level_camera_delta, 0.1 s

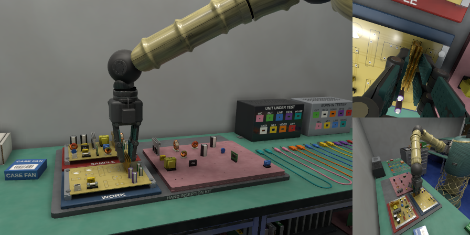R -129 278 742, 0 100 0, 94 0 35, 17. Camera 359, 1 23 97, 100 -3 0

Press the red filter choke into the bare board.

R500487500500500500500
